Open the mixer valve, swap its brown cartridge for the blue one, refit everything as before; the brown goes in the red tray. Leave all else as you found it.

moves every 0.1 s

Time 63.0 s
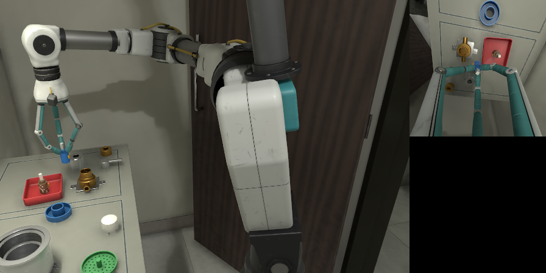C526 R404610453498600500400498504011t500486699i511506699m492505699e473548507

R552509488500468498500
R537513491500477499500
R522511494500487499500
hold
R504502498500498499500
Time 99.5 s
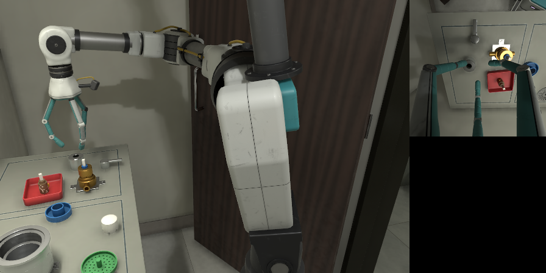C526 R403614471500600500472500404061t500463700i532518699m468519699e481551512

R484533527
R493524514
R497513506
hold
hold
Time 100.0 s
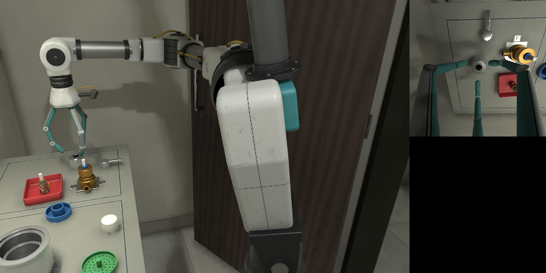C526 R400622476500600501472501404061t500463700i532518699m468519699e482554512

hold
hold
R500509498
R500520498t500503500i498499500m502499500
R500527498t500505500i496498500m504498500e500507499
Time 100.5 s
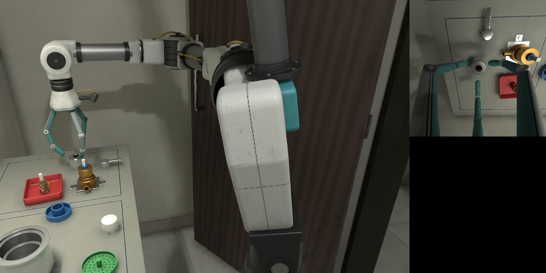C526 R399625476500600501472501404059t500464700i531518699m469518699e481555512

R501526498t500505500
R501517498t500505500i496498500m504498500
R501509499t500505500i496498500m504497500
Rt500505500i496498500
Rt500505500i496498500m504497500
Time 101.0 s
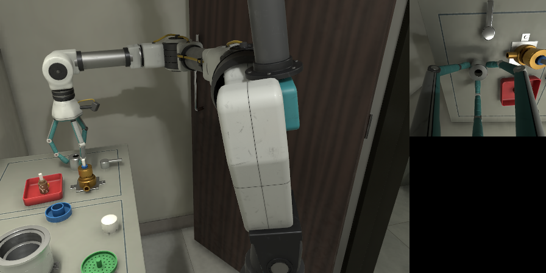C526 R399631476500600501472501404044t500473700i525515699m475515699e481556512

R501499499t500505500i496498500m504498500
Rt500505500i496497500m504498500
Rt500504499i495497499m504497499
Rt500510497i487492496m512492496
Rt500516495i480488493m520488493
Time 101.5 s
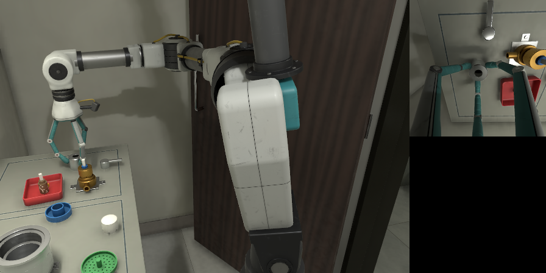C526 R399631476500600501472501404039t500476699i523514699m476513699e482556512

Rt500516495i479487493m521488493
R501497499
R501489498
R502479497
R505464492
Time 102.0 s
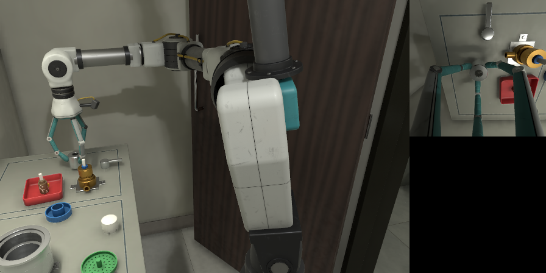C526 R400628476500600501472501404038t500477699i523514699m477513699e482556512

R509453486
R515447476
R521449467
R527456457
R531464451
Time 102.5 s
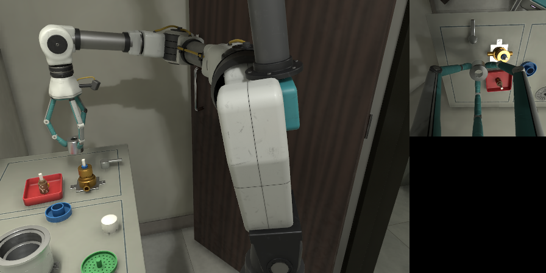C526 R406610465499600501472501404038t500477699i523514699m477513699e481550512

R533476450
R530487454e495495498
R523501466
R515512478i478487492m521489493
R508520488
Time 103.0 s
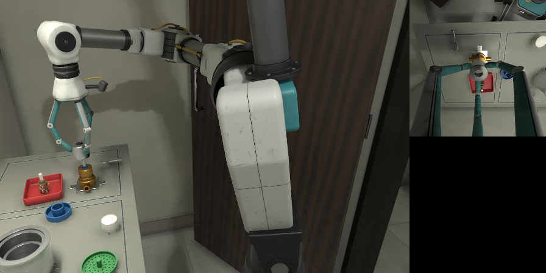C526 R415608451499600501472501404038t500477699i523514699m477514699e479549511

R504524494
R502519497
R501511499499500500500
R501503499
hold
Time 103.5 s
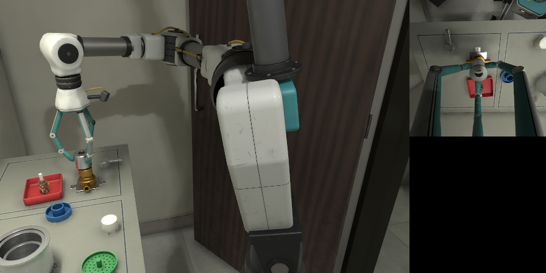C526 R415614450500600500472500404038t500477699i523514699m477514699e480551511

hold
R502501500499500500500
R502503501498500500500
R502507501
R501511501
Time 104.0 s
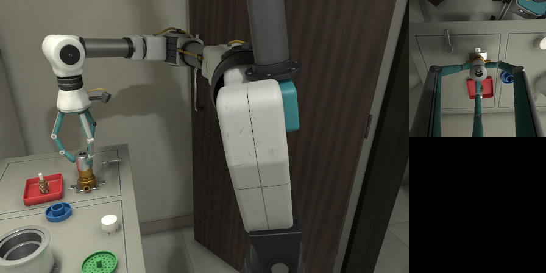C526 R416616451500600499472498404038t500477699i523514699m477514699e481552512

R501518500499500500500
R501523499
R501524499
R501521499
R501517499
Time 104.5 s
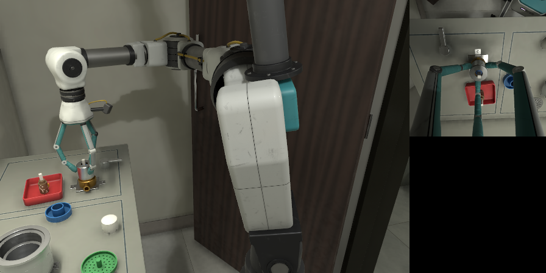C526 R416624451500600498472498404038t500477699i523514699m477514699e482555512

R501515499
R501515499t500514496i479488493m522490493
R501517500
R501516500t500515496i480487494m520488494
hold
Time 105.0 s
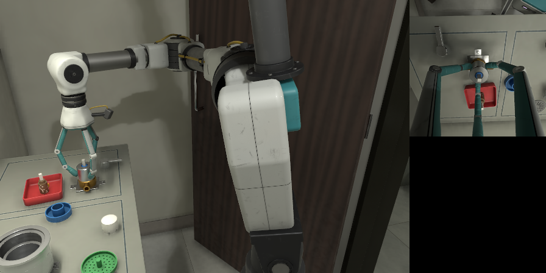C526 R416627451499600498472497404038t500477698i523514699m477513698e482556512

hold
hold
R502504500
R502499500
R502496499
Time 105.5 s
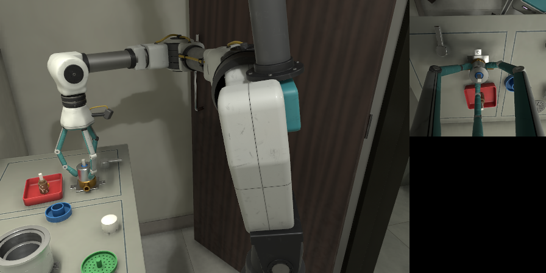C526 R416627451499600498472498404038t500477698i523514699m477513698e482557512

R502494499
R502494499
hold
hold
hold
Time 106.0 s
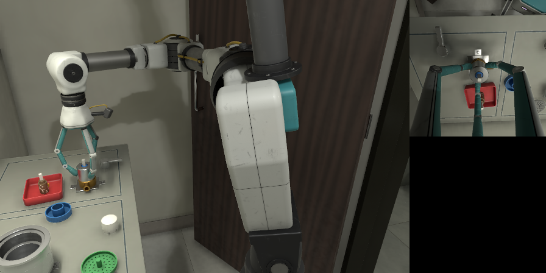C526 R416627451500600498472498404038t500477698i523514699m477514699e482556512

R502497499t500507498i489493497m511494497
R501498499t500500499i500499500m501500500
Rt500499500i501500500m499500500
R501499499t500499500i501501500m499501500
Rt500498500i502501499m499501499
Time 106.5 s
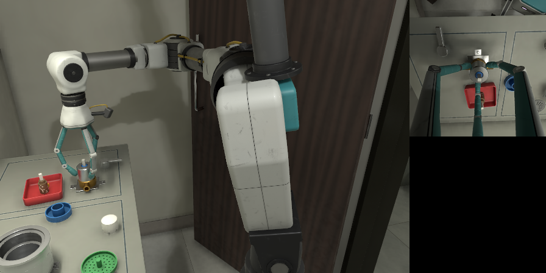C526 R416627451500600498472498404043t500475699i525516700m475515699e482556512

R501499499t500497500i502501500m498501500
R501496499t500492501i505502500m495503500
R501491499
R501479499t500494501i503501500m497501500
R501467499i501500500e501487501
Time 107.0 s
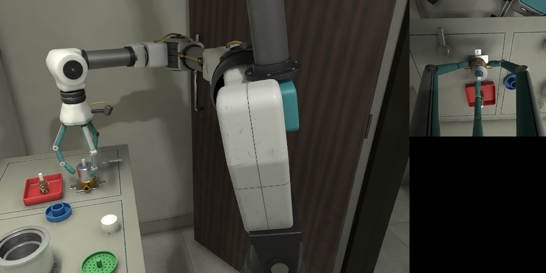C526 R416624451500600498472498404056t500466700i530518699m470517699e482556512

R501458499
R501455500
R503463509501500500500
R506475521t500503500i498498500m502499500
R509491538502500500500t500505500i496497500m504498500
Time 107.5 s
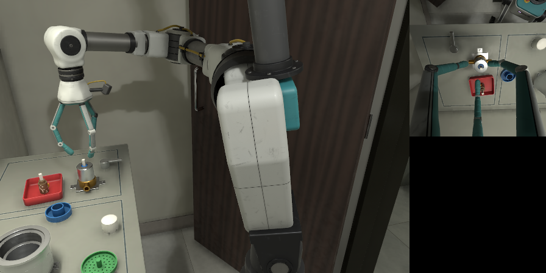C526 R417610454500600498472498404054t500467700i529517699m471517699e483550513

R513506552502500500500
R513523557502500500500t500503499i497498499
R513536554t500508498i490495498m509495498
R510541540t500499500i499500500m501499500
R507539525t500498501i502501501
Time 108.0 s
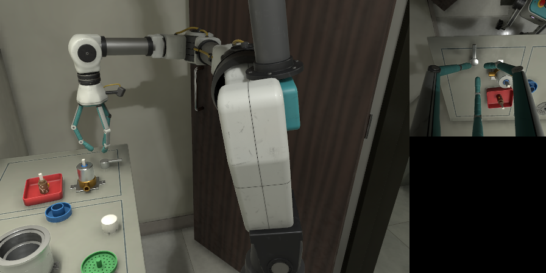C526 R421620474500600500472500404039t500473699i522513699m477513698e497552518

R504527512
R502515504
hold
hold
hold
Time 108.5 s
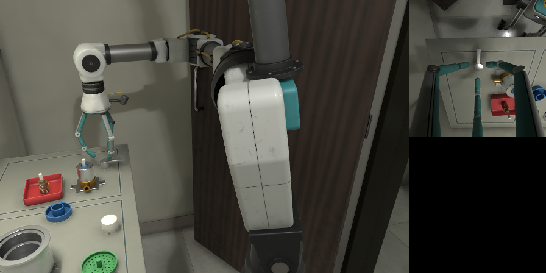C526 R421626476500600500472500404045t500471700i525514700m475514699e500554519

hold
R501508499
R500518499t500503500i497499500m502499500
R501523499t500505500i496498500m504498500
R501522499t500505500i496498500
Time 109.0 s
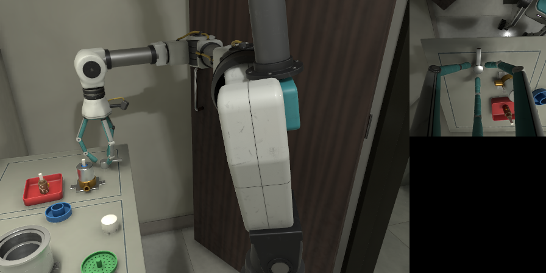C526 R421631476500600500472500404039t500475700i522513699m477513699e500555519

R501514499t500505500i496497500m504498500
Rt500505500i496497500m504498500
Rt500505500i496497500
Rt500505500i496498500m503498500
Rt500505500i496498500m503498500
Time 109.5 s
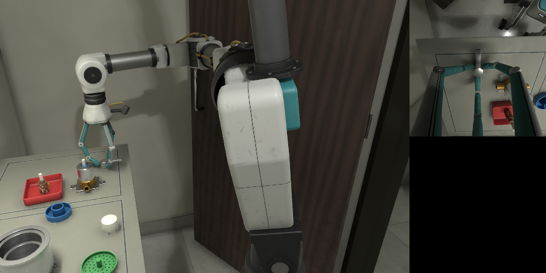C526 R421634476500600500472500404026t500482700i517510700m482510699e500556519

Rt500505500i495498500m503498500
Rt500503499i496498499
Rt500508497i489493496m511494497
Rt500514494i482489492m519489492
Rt500516494i479488491m521488491
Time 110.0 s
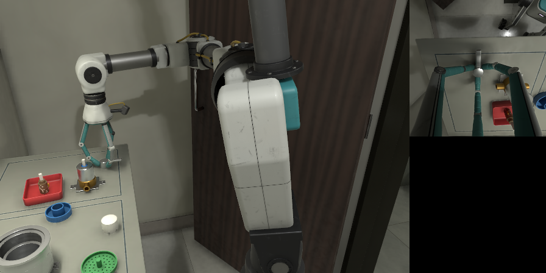C526 R421634476500600500472500404022t500485699i515509699m483510699e500556519

R501497499
R500489498
R500477496e498492500
R499460490
R497447482501501500500
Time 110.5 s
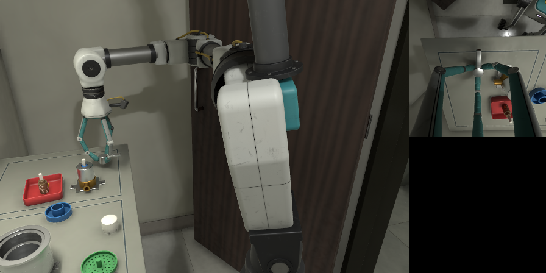C526 R421629475500600500472500404022t500485699i515509699m484510699e499554519

R494441469
R491444456500501500500
R490455446500501500500
R489469442500502500500
R490486450
